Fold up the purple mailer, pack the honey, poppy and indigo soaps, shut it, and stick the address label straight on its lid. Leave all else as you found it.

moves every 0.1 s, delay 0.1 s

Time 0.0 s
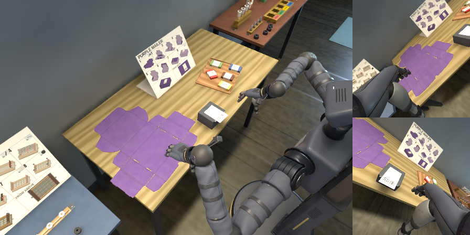C551 R593750467500600500435500576096t515488623i521606624m504606625r487607622l472604602e666706507 L504727373500600500565500424096t515512623i521394624m504394625r487393622l472396602e542732300

hold
R500498500 L500498500
R500494500e500494500 L500494500e500494500
R500489500e500488500 L500489500e500489500
R501483500e500483500 L501483500e500484500
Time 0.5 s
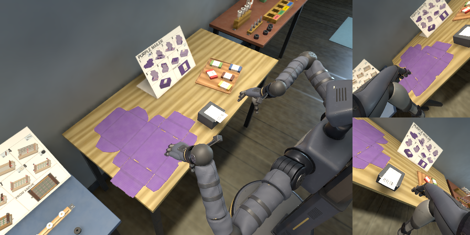C551 R592748468500600500435500576096t515488623i521606624m504606625r487607622l472604602e666705506 L504725373500600500565500424096t515512623i521394624m504394625r487393622l472396602e542731301

R501479500e500480500 L501479500e500479500
R500475500e500477500 L500474500e499475500
R500475500e500477500 L500475500e499476501
R500476500e500478500 L500477500e499478500
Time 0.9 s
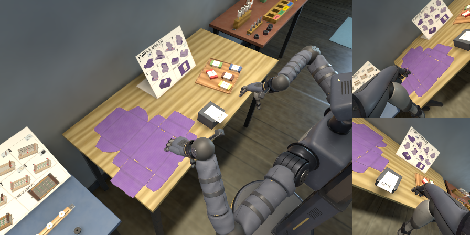C551 R593738468500600500435500576096t515488623i521606624m504606625r487607622l472604602e666696506 L504715373500600500565500424096t515512623i521394624m504394625r487393622l472396602e542722301

R500480500e500480500 L500480500e500480500
R500481500e500480500 L500480500e500480500
R500480500e500480500 L501479500e500480500
R501480500e500480500 L501480500e500481500
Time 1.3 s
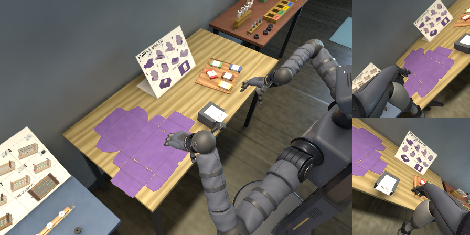C551 R592729468500600500435500576096t515488623i521606624m504606625r487607622l472604602e666687506 L504706373500600500565500424096t515512623i521394624m504394625r487393622l472396602e542712301

R501479500e500480500 L500480500e500480500
R500480500e500480500 L500481500e501480500
R500479500e500479500 L500479500e500479500
R500480500e500479500 L500480500e500480500
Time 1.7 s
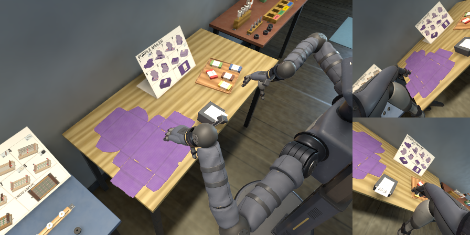C551 R593720467500600500435500576096t515488623i521606624m504606625r487607622l472604602e666678506 L504697373500600500565500424096t515512623i521394624m504394625r487393622l472396602e542703301

R500481500e500480500 L500480500e500480500
R500480500e500480500 L500480500e500480500
R500480500e500481500 L500480500e500480500
R500481500e500481500 L501481500e500481500
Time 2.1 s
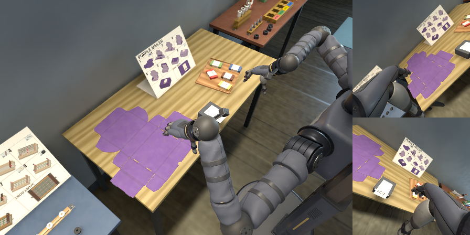C551 R593711467500600500435500576096t515488623i521606624m504606625r487607622l472604602e666669506 L504688373500600500565500424096t515512623i521394624m504394625r487393622l472396602e542695301

R501482500e500482500 L501482500e500482500
R501481500e500481500 L500481500e500482500
R500483500e500482500 L500483500e501482500
R500488500e500485501 L500488500e502486499
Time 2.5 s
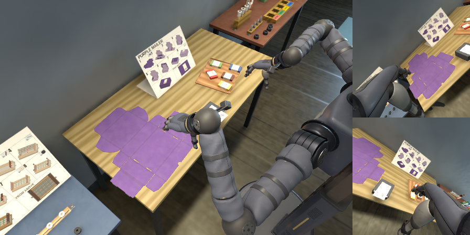C551 R593703467500600500435500576096t515488623i521606624m504606625r487607622l472604602e666661506 L504680373500600500565500424096t515512623i521394624m504394625r487393622l472396602e542686301

R500494500e499492500 L500494500
hold
hold
hold
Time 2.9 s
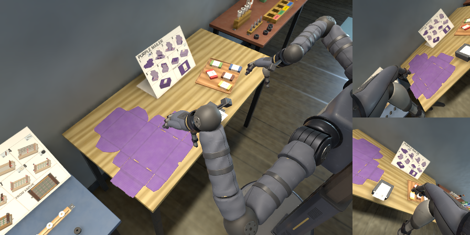C551 R593701467500600500435500576096t515488623i521606624m504606625r487607622l472604602e666657507 L504678373500600500565500424096t515512623i521394624m504394625r487393622l472396602e542683300

hold
hold
B500500503
B500500510
B500500520
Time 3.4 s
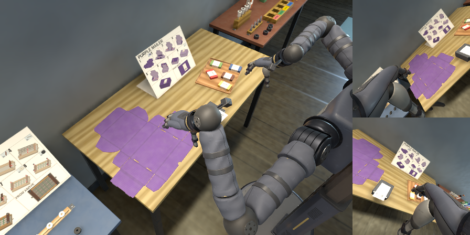C551 R592701467500600500435500576096t515488623i521606624m504606625r487607622l472604602e665657507 L504678373500600500565500424096t515512623i521394624m504394625r487393622l472396602e542683300

L500500499 B500500530
L500500498 B500500539
R500500498 B500500548
L500500498 B500500556
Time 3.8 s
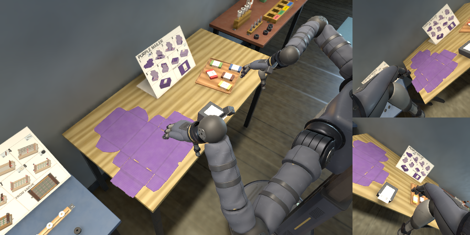C551 R585701462500600500429500570096t515488623i521606624m504606625r487607622l472604602e655657507 L505678361500600500571500430096t515512623i521394624m504394625r487393622l472396602e549683291

R500500499 B500500563
B500500568
L501499499 B500500573
B500500577
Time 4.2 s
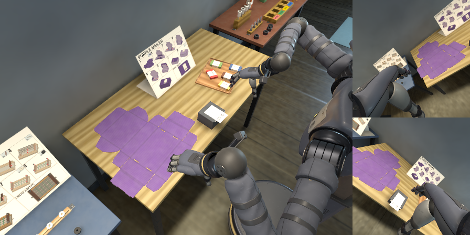C551 R571701447500600500417500556096t515488623i521606624m504606625r487607622l472604602e631657504 L511678332500600500583500444096t515512623i521394624m504394625r487393622l472396602e567683273

R500499500 B500500579
B500500580
B500500581
B500500580
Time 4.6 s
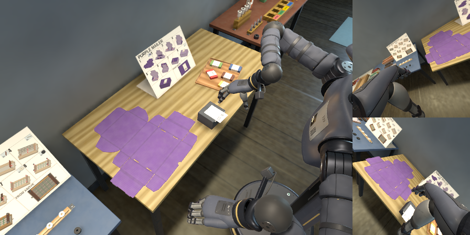C551 R557701425500600500406500535096t515488623i521606624m504606625r487607622l472604602e602657494 L526678299500600500594500465096t515512623i521394624m504394625r487393622l472396602e595683254

B500500577
B500500573
B500500568
B500500562
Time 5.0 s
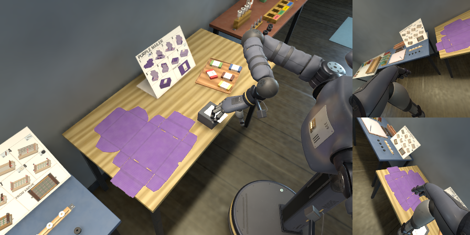C551 R549701400500600500401500512096t515488623i521606624m504606625r487607622l472604602e577657478 L548678271500600500599500488096t515512623i521394624m504394625r487393622l472396602e625683243

L500500501 B500500555
B500500548
B500500539
R500500501 L499499501 B500500529
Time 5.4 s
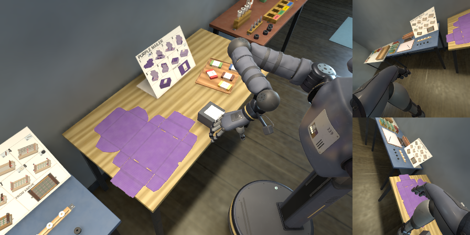C551 R547701381500600500400500495096t515488623i521606624m504606625r487607622l472604602e561657463 L568678253500600500600500505096t515512623i521394624m504394625r487393622l472396602e649683240

B500500520
R500500502 L499500502 B500500510
L499500502 B503500502
B510500499
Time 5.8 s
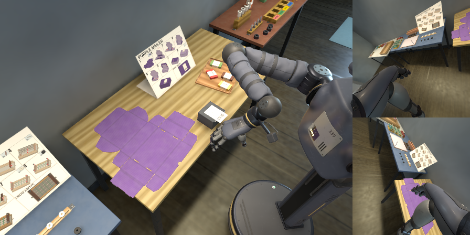C551 R547701374500600500401500488096t515488623i521606624m504606625r487607622l472604602e555657457 L576678248500600500599500512096t515512623i521394624m504394625r487393622l472396602e658683240

B520500498
B531500498
B541500497
B549500497
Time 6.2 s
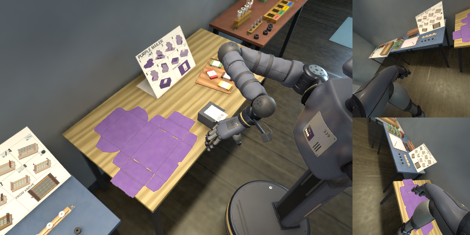C551 R540700374500600500401500489096t515488623i521606624m504606625r487607622l472604602e548657456 L569677248499600500599500511096t515512623i521394624m504394625r487393622l472396602e649683239

B555500496
B560500496
B564500495
B567500495
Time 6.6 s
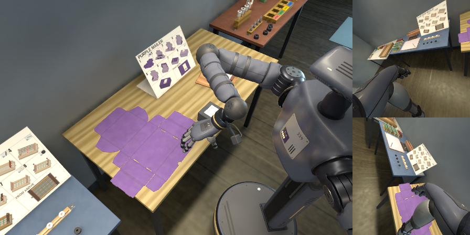C551 R516701372500600500401500489096t515488623i521606624m504606625r487607622l472604602e525657455 L543678246500600500599500510096t515512623i521394624m504394625r487393622l472396602e625683236

B568500496
B567500496
B564500496
B560499496
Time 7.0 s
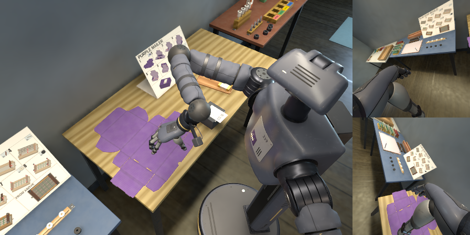C551 R486701371500600500400500491096t515488623i521606624m504606625r487607622l472604602e497657453 L512678244500600500600500509096t515512623i521394624m504394625r487393622l472396602e594683233

R502499501 B555500496
B548500498
B539500499
B529500498
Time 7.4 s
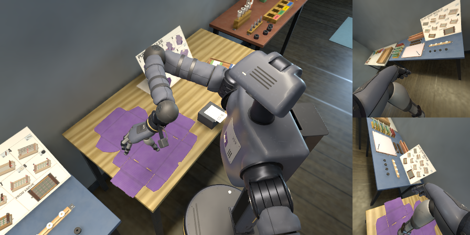C551 R462701370500600500400500492096t515488623i521606624m504606625r487607622l472604602e474657452 L487678243500600500600500508096t515512623i521394624m504394625r487393622l472396602e569683231

B520500498
B510500499
B502500496
B499500486
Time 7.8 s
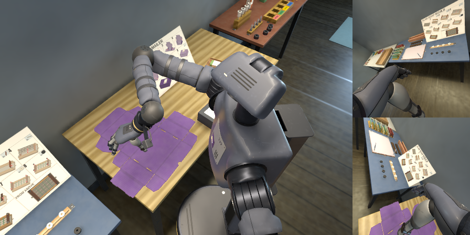C551 R453701370500600500400500492096t515488623i521606624m504606625r487607622l472604602e465657452 L476678242500600500600500508096t515512623i521394624m504394625r487393622l472396602e558683230

B499500473
L498499502 B500500460
R498501502 B500500449
R498501503 B500500439
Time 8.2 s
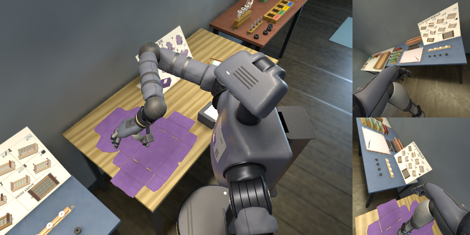C551 R454701377500600500400500500096t515488623i521606624m504606625r487607622l472604602e472657459 L469678249500600500600500500096t515512623i521394624m504394625r487393622l472396602e549683231

L500500502 B500500432
B500500427
B500500425
B500500425
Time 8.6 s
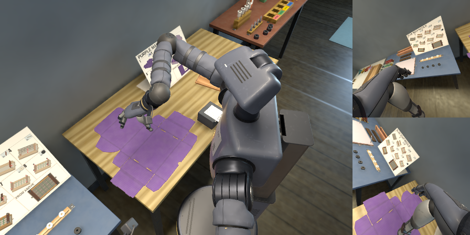C551 R458701400500600500402500519096t515488623i521606624m504606625r487607622l472604602e491657476 L446678271500600500598500480096t515512623i521394624m504394625r487393622l472396602e521682237

L499500500 B500500427
B500500431
B501500438
B501500447
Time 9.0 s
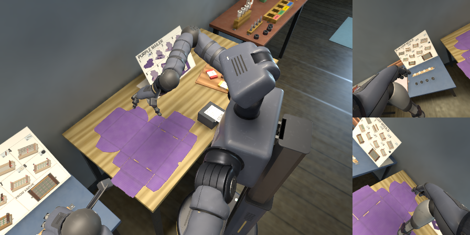C551 R467701422500600500409500540096t515488623i521606624m504606625r487607622l472604602e517657489 L427678299500600500591500459096t515512623i521394624m504394625r487393622l472396602e493682250

B500500458
L500500498 B499500470
R500499498 B500500483
R500499497 L502500497
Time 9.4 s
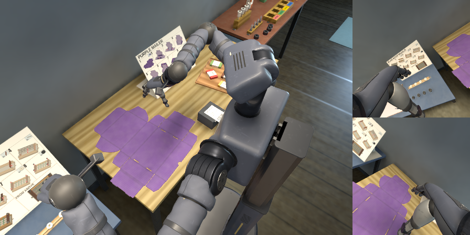C551 R475701435500600500415500552096t515488623i521606624m504606625r487607622l472604602e533657494 L419678318500600500585500447096t515512623i521394624m504394625r487393622l472396602e478682260

L501500498
hold
hold
R501500501
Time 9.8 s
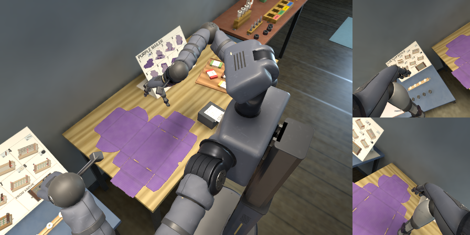C551 R475701435500600500415500553096t515488623i521606624m504606625r487607622l472604602e534657494 L419678319500600500585500447096t515512623i521394624m504394625r487393622l472396602e477683261

hold
hold
hold
hold
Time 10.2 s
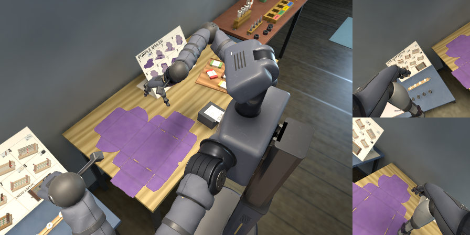C551 R476701435500600500415500553096t515488623i521606624m504606625r487607622l472604602e534657494 L419678319500600500585500447096t515512623i521394624m504394625r487393622l472396602e477683261

Li499500500m500513500r500505501
Li496500500m500539491r500528499l501515506
Li495500500m501556468r501560478l505546502
Li496500500m502544454r502557452l507562477
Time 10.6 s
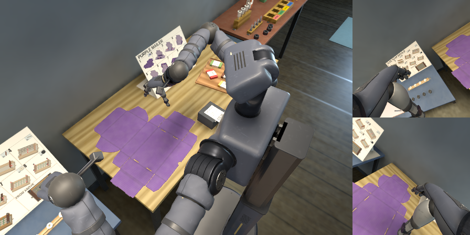C551 R476701435500600500415500553096t515488623i521606624m504606625r487607622l472604602e534657494 L419678319500600500585500447094t515512623i520394624m504412624r487404623l472400604e477683261

Lm502521461r505531448l505545454
Lm501505481l503516459
Ll501501482
Lm500500498l501499495
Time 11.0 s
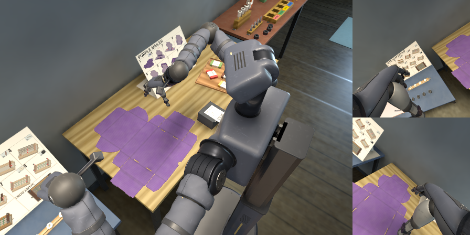C551 R476701435500600500415500553096t515488623i521606624m504606625r487607622l472604602e534657494 L419678319500600500585500447072t515512623i516395624m506456576r490460568l478462566e477683261

Lm500500499
Ri498500500m500487500r500495501 Ll501500498
Ri496500500m500461491r500472499l501485506 Ll500500498
Ri495500500m501444468r501440477l505454502
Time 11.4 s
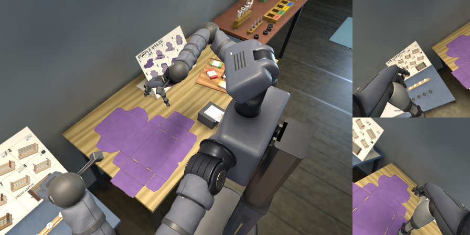C551 R476701435500600500415500553096t515488623i520606624m504597625r487603622l472604603e534657494 L419678319500600500585500447072t515512623i516395624m506457574r490460566l479461561e477683261

Rm502456454r502443452l507438477
Ri498500500m502479461r506469449l506455454
Rm501495481r502493473l504484459
Rm500499494r500500492
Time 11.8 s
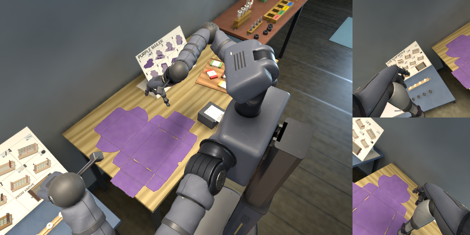C551 R476701435500600500415500553071t515488623i516605624m506544577r490540572l478537572e534657494 L419678319500600500585500447072t515512623i516395624m506457574r490460566l479461560e477683261

Rr500501496l501500495
R497500499500496499500t500506502i500494502m500500499l501500498 L496507496501501499500t500494501i499511501
R489499495498487497500t500512501i500489501 L486524486503503498500t500488501i499517499
R481499493497480495500t500511501i500488501 L477541479504505497500t500488501i500515496
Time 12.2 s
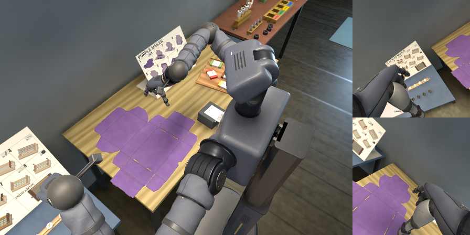C551 R475701435501600500413501549067t515491624i515602625m506544574r491540567l479538561e534657494 L418680318501600501584500446064t515508624i515402625m506457574r490460566l479461560e477684261

R477500495497476495500t500510499i500489496 L476551480505506496500t500489498i500514485
R477502499497475497500t500509494i500488488 L479554486505507497500t500489492i501512485
R478504506496476498500t500511488i501487483 L483555494504509497500t500487483i501510489e510516500
R479507513495476499500t501511484i501490487 L486555502503510498500t501490485i502509496e507510500
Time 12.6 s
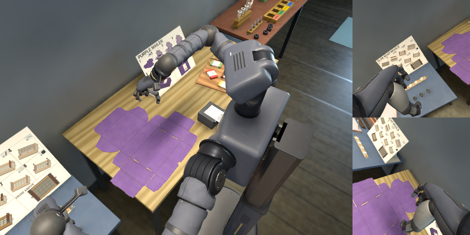C551 R465701433509600497402509515041t515507621i516583617m506544574r491541566l479539560e534661495 L408702311507599508578500437037t516491619i516423610m506457574r490460566l479461560e482695261

R479512519495476501500t501510488i501490494 L489555509503510498500t501489490i501503499
R479518525496477503500t501512493i500495499 L490554514503511498500t500495499i500502500
R481525531496478505500t500506497i501496498m500500499r500500499l500500499 L491553519503511499500t500492498i501510497m500500498r500500498l500499499
R485531534496481505500t499500499i500498500m501500500r499500500 L493551524504512500500t500497499i500503500m500500501r499500500l501500500
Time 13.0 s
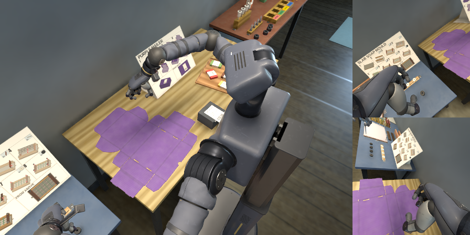C551 R456707442509599494402507480022t517521607i517572608m506544574r491541566l479539560e538669498 L403726315512599511567500425022t516480608i517429608m506457574r490460566l479461560e483698262

R491535534497484505500t500501500i500498500m500500501e517523507 L496548530504513500500m500500501
R495536533498487506500m500500501 L498546533503513500500t500499500m500500501r500500501l500500501
R499538531498489506500t501503500 L500544536503513501500
R502540528499490505500t500505498i501494498m500500499r500500499 L501541540503514502500i500499500
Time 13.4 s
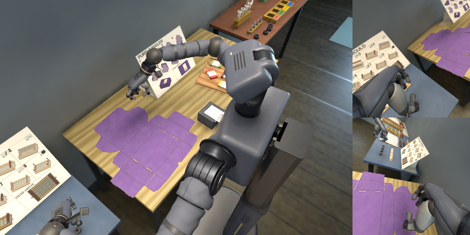C551 R452722456503599490409499459019t517523606i517570607m506544575r490540566l479539559e545680501 L402747328516598513551503414017t516476606i517431608m506457575r490460566l479461560e477701267

R505541526500492505500t500501500i500499500r501500500 L503538544503515502500
R508541525500493505500i500501501 L505534547503515502500t501500500
R510541524499494504500t500499501m500500501 L507531548502515503500
R512541522499494504500 L508529549502516504500
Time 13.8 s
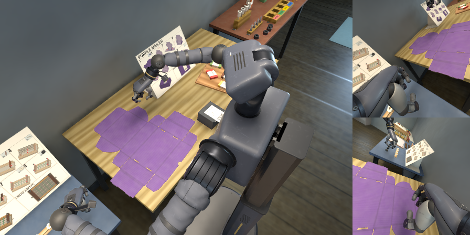C551 R454740467497599489415492448017t517524606i517569608m506544574r491540566l479539559e552691501 L403764347516598513531508405017t517476606i517430608m506457574r490460566l478461560e471714280

R515542520500495504500r499500500e516518499 L509527550503516504500
R517542518501495504500e516515499 L510525551503516504500
R518542517501496503500e515518497 L512521552502517505500
R519542515501496503500e515520495 L514518553502517506500
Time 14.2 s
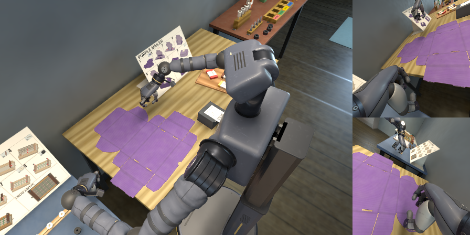C551 R461759476493599489420487442017t517525606i517569608m506543575r490540566l479539559e559699501 L408775369514598513506512401017t517476606i517430608m506457574r490460566l478461560e466724296

R522542513501496503500e516519495 L516515553503518506500
R523540511501497503500e516517495 L516513552503518506500
R523538510501497502500 L516511550503517507500
R519532508501498502500 L514508542502514506500
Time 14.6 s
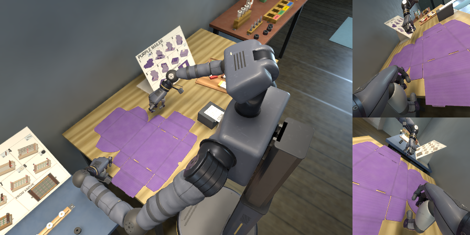C551 R470777481489599489423485438017t517525606i517569608m506543575r490540566l479539559e566707499 L414782392508599514478515404017t517476606i517430608m506457574r490460566l478461560e463728313

R512519505 L509504525501508503500
R505507501 L503501510501503501500
R501501500 L501500502501501501500
hold
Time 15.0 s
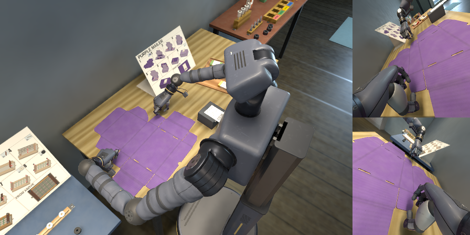C551 R474784483488599490424484437017t517525606i517569608m506543575r490540566l479539559e569712497 L417784402506599515466516407017t517476606i517430608m506457574r490460566l478461560e462729323

hold
hold
R500500499500499500500
Re502510494 L500500499
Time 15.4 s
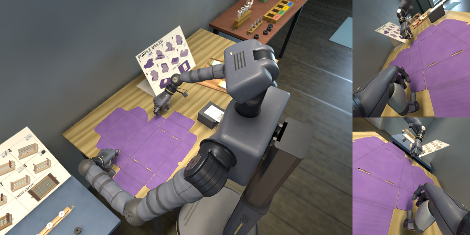C551 R474784483488599490424484437017t517525606i517569608m506543575r490540566l479539559e569712497 L417784402505599515466516407017t517476606i517430608m506457574r490460566l478461560e462729323

Re504518489
Re504521487
Re503520486
Re502520485
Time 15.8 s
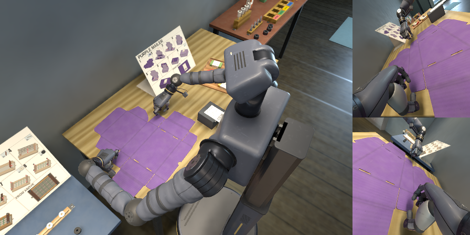C551 R474784483488599490425484436017t517525606i517569608m506543575r490540566l479539559e570718493 L417784402505599515466516407017t517476606i517430608m506457574r490460566l478461560e462729323

Re500521483
Re499521481
Re497520480
Re496519480
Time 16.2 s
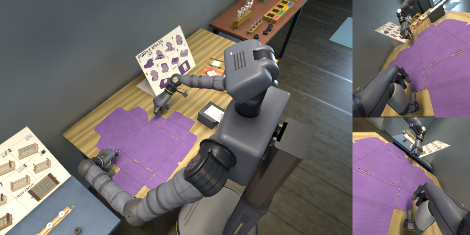C551 R474784483488599490425484436017t517525606i517569608m506543575r490540566l479539559e571727486 L417784402505599515466516407017t517476606i517430608m506457574r490460566l478461560e462729323

Re494519479
Re492518477
Re490516476 L500500500
Re488515476
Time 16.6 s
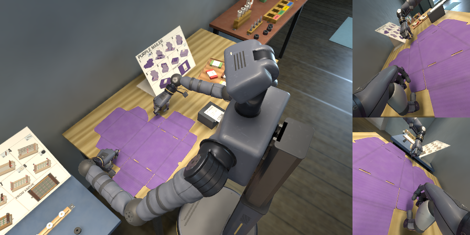C551 R474784483488599490425484436017t517525606i517569608m506543575r490540566l479539559e568735476 L417784402505599515466516407017t517476606i517430608m506457574r490460566l478461560e462730323

Re487513476
hold
hold
hold
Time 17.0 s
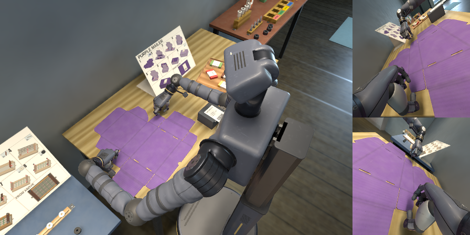C551 R474784483488599490425484436017t517525606i517569608m506543575r490540566l479539559e564740467 L417784402505599515466516407017t517476606i517430608m506457574r490460566l478461560e462729323

R499501500 L501501501
R498509500 L501510503
R498518500 L502519504
R498519500 L501519504
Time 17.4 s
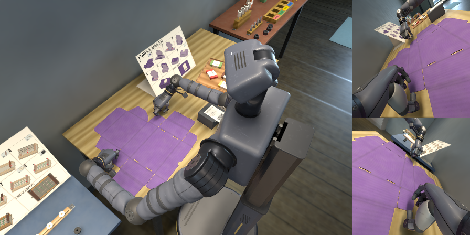C551 R474787483488599490425484436017t517525606i517569608m506543575r490540566l479539559e563740467 L418787403505599515466516407017t517476606i517430608m506457574r490460566l478461560e462730324

R499515500 L501515503
R500511500 L501511502
R500508500 L501509500
R500505500
